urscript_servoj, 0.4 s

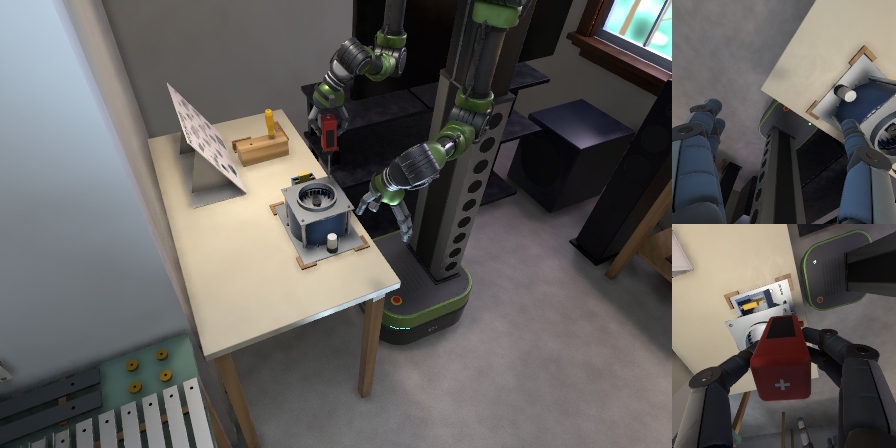R joints -41 -3 123 -31 -92 -137, 405 -11 1111, 1 0 -100, -98 18 -1, 35, tips 0 -27 145, 12 25 146, -12 26 145. L joints 33 -6 114 42 -105 100, 402 342 1039, 0 0 -100, 50 -86 1, 126, tips 0 75 146, 12 -74 146, -12 -74 147. Torso joints 823. Base. Camera 857 1047 1867, -29 -64 -71, -91 41 1
servoj([-0.7210, -0.0464, 2.1523, -0.5353, -1.6063, -2.3924]) # right
rq_move(184) # right
set_thumb([0.000, -0.027, 0.145]) # right
set_index([0.012, 0.025, 0.146]) # right
set_middle([-0.012, 0.026, 0.145]) # right
servoj([0.5722, -0.0999, 1.9897, 0.7352, -1.8386, 1.7484]) # left
rq_move(0) # left
set_thumb([0.000, 0.075, 0.146]) # left
set_index([0.012, -0.074, 0.146]) # left
set_middle([-0.012, -0.074, 0.147]) # left
set_torso([0.823])
set_base([0.000, 0.000, 0.0000])

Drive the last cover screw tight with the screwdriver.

servoj([-0.7210, -0.0492, 2.1453, -0.5351, -1.5972, -2.3875]) # right
rq_move(214) # right
set_thumb([0.000, 0.006, 0.131]) # right
set_index([0.012, -0.002, 0.136]) # right
set_middle([-0.012, -0.002, 0.135]) # right
rq_move(1) # left
